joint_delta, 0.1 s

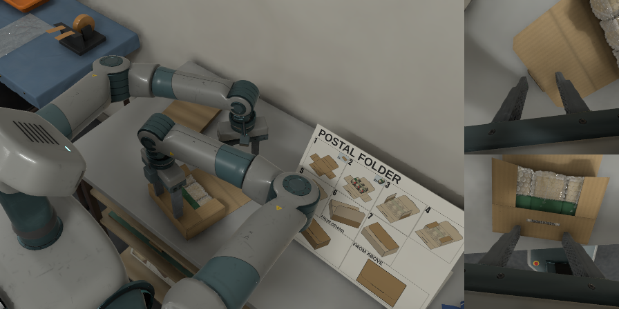R joints 78 -8 -89 103 -101 95 -64, 395 177 62, -1 0 -100, -10 -99 0, 80. L joints 76 31 -82 93 77 -90 -61, 637 151 31, 0 0 -100, -84 53 0, 54. Torso joints 631. Base. Camera -34 -535 1167, 45 49 -75, 73 -69 -1

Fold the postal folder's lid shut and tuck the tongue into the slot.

R497501494499492497500500 L521489477465518518196515 T499
